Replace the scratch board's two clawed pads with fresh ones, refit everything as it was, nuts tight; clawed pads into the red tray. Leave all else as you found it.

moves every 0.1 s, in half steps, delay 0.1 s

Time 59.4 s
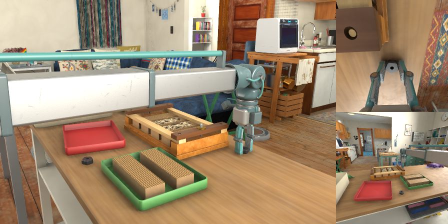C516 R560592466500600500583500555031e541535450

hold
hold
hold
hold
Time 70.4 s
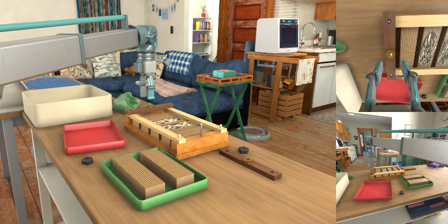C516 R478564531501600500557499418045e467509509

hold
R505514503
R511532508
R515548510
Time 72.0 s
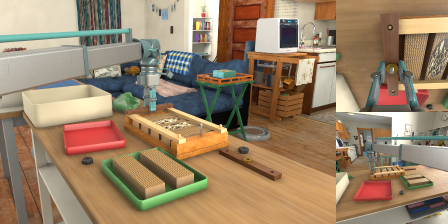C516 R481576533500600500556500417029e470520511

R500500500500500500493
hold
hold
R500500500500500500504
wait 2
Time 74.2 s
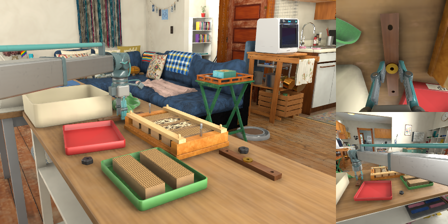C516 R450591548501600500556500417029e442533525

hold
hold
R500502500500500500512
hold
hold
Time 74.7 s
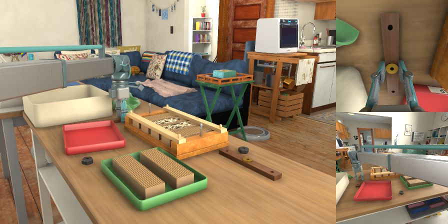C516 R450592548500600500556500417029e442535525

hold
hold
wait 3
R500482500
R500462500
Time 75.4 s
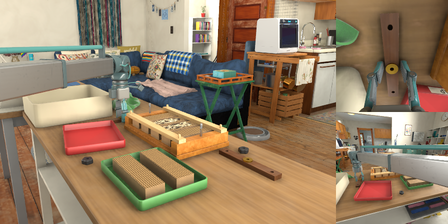C516 R450593548500600500556500417041e442535525

R504438497500496500500
R513422493500492500500
R536410481500480500500
R558408468499466502500
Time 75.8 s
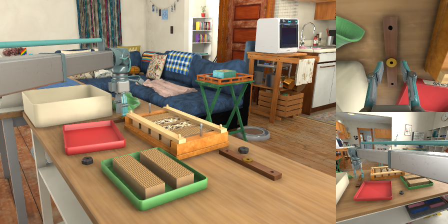C516 R450584548500600500558500418041e443527524

R579420456499452502500
R591438450500444500500
R599456447500440500500
R604468443500438500500
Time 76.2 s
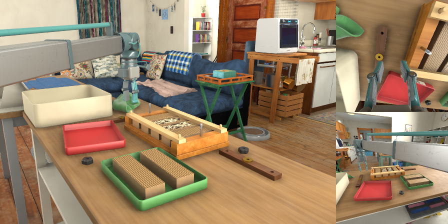C516 R463569541500600500576500436041e454514518

R606478444500436500500
R604484443500434500500
R604490443500434500500
R605494441500434500500
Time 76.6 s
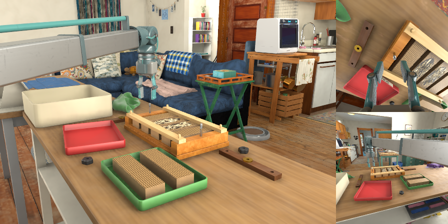C516 R481564531500600500595500469041e470509509

R607500442500436500500
R607502442499436497500
R606506444499436497500
R604510443500436500500
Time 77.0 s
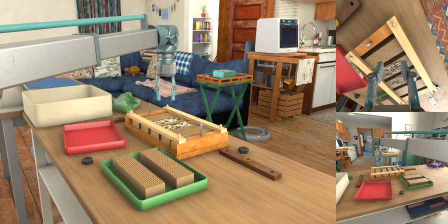C516 R500564521499600500600501508041e487509500

R600514445500440500500
R590516451500444500500
R568514464500456500500
R548512474500470500500
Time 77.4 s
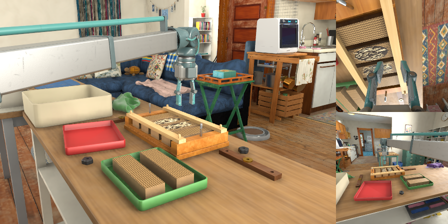C516 R517566512500600500590500544042e503511491

R526510487500484500500
hold
hold
hold
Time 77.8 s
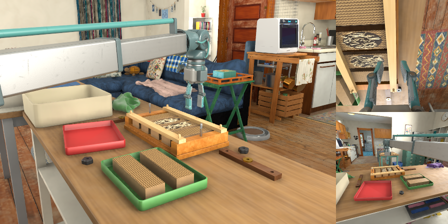C516 R524568508499600500583500556041e509512488

R493512508
R489528517
R484544521
R487552520
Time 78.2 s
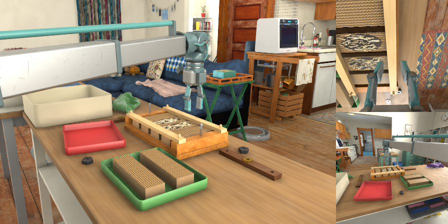C516 R522572510500600500583500556041e508516490

R491546513
R495538509
R498524504
hold
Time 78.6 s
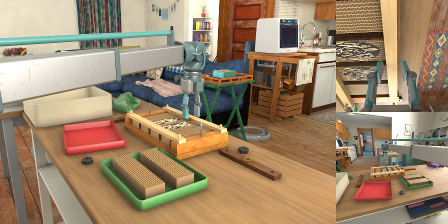C516 R521578512500600500583500556042e507521492

hold
R498498499500500500479
hold
hold
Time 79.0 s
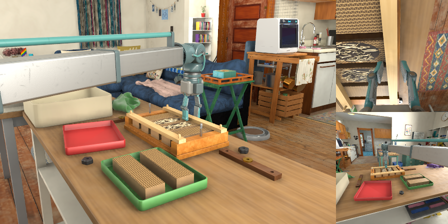C516 R521579512500600500583500556039e507523492

hold
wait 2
R500500500500500500493
R500500500500500500504
hold
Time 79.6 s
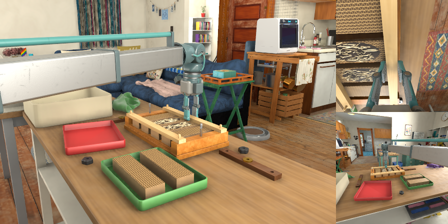C516 R521579512500600500583500556025e506523492

hold
hold
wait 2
R500482500
R500464500
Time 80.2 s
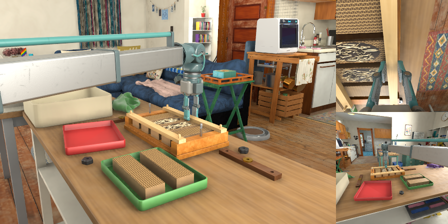C516 R521579512500600500583500556025e506523492

R503444495
R507436483
R521432450
R532430413
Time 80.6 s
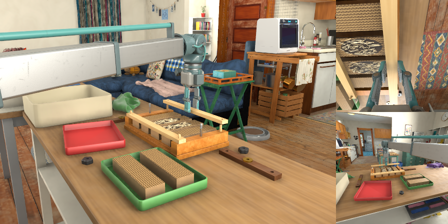C516 R522570511500600500583500556025e507516491

R545436381
R549444368
R552454360
R553462356
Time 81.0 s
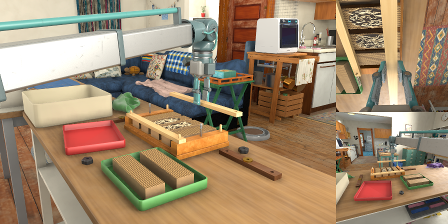C516 R529559490499600500583500556025e512505474

R554472354
R555480353
R555494353
R555506353
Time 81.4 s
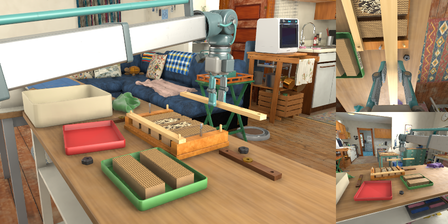C516 R539554464499600500583500556025e520500450

R554522354
R553540358
R549562368
R545586381
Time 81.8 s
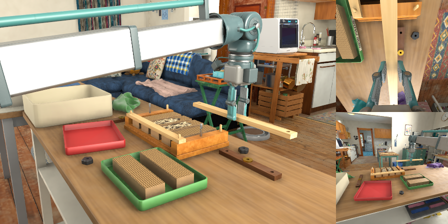C516 R548558439499600500583500556025e528503427

R536608406
R526626428
R515622456
R508608477
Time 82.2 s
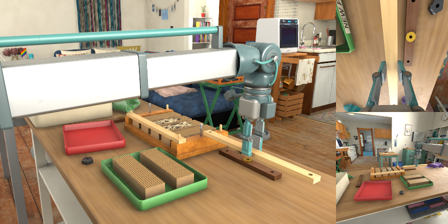C516 R555581422499600500583501556025e534524409

R503578490
R501554498
R500528500
hold
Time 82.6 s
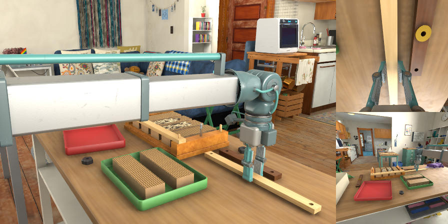C516 R555592420499600500583500556025e534533408

hold
hold
R500500500500500500513
hold
hold
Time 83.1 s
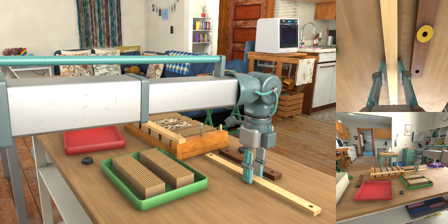C516 R555592420499600500583500556027e534534408

hold
hold
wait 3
R500482500
R495462504
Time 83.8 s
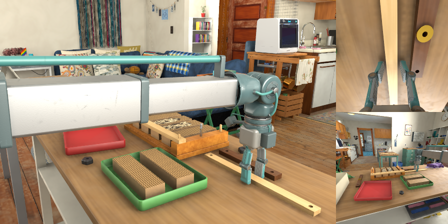C516 R555592420500600500583500556038e534534408

R478440520
R455432544
R428432570
R408440589
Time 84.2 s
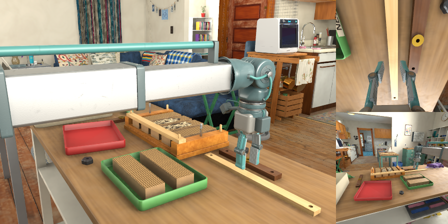C516 R551582425500600500583500556038e531527410

R395452600
R391460604500500500503
R390468606
R389472608
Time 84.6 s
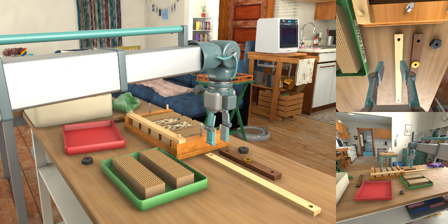C516 R532573442500600500583500556038e515518425

R389476608
R389480608
R389484608
R389486608
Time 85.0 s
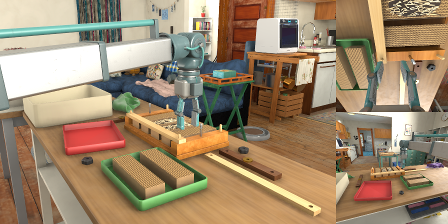C516 R513569461500600500583500556041e498514441

R393488604
R403492595
R423496574
R446502553
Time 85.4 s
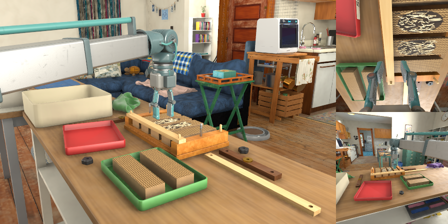C516 R494567479500600500583500556041e481512458

R471502528
hold
hold
hold
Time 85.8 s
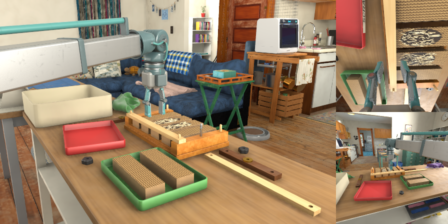C516 R489568484500600500583500556041e475513464

R495514509
R489528517
R486544522
R487552520
R491550513
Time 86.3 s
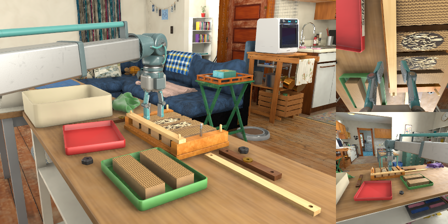C516 R487571487500600500583500556041e474516466

R493538508
R498522504
R499510502
hold
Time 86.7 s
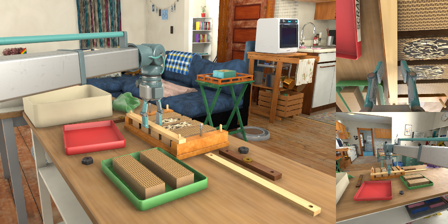C516 R486579488500600500583500556041e473522467

R500500500500500500479
hold
hold
hold
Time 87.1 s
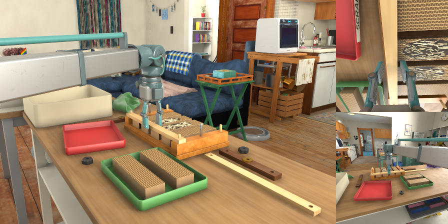C516 R486579489500600500583500556035e473523468

hold
hold
R500500500500500500493
R500500500500500500504
hold
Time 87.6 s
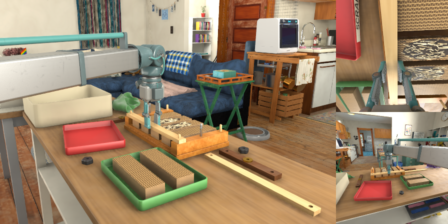C516 R486579489500600500583500556025e473523468

hold
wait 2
R500482500
R500464500
R503448495
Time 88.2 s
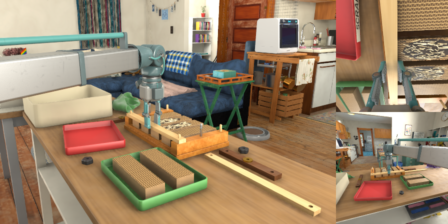C516 R486579489500600500583500556025e473522467

R510446485
R530450457
R553454428
R572464401
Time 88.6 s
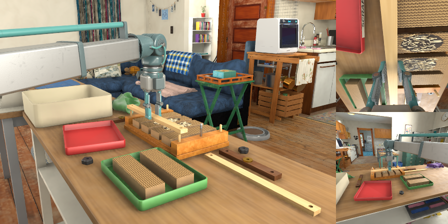C516 R488569486500600500583500556025e475514465

R585472387
R588480380
R590488376
R590494376
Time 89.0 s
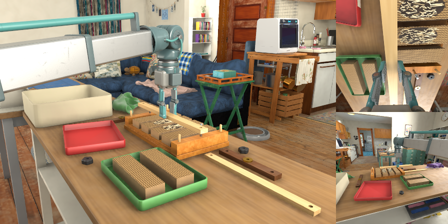C516 R502564467499600500583500556025e486510448

R590498376
R590504376
R589510378
R589518378
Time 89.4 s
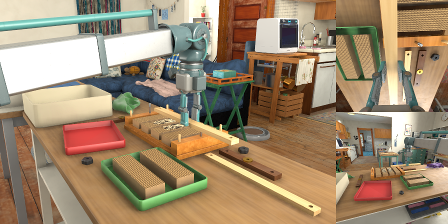C516 R518563445499600500583500556025e500509428

R588526380
R587538381
R585550387
R576570398
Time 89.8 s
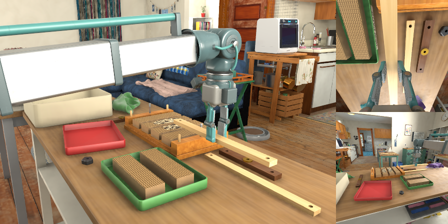C516 R534568424499600500583500556025e514513410

R564586412
R545594438
R527588462
R511570483
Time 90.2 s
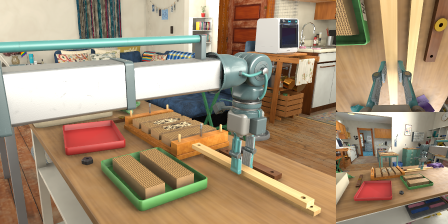C516 R546582408499600500583500556025e524525396

R503550495
R500526500
hold
hold
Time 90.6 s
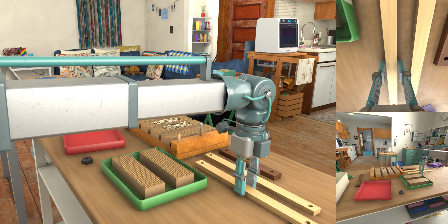C516 R547592406500600500583500556025e525534394

R499500502500498500513
hold
hold
hold
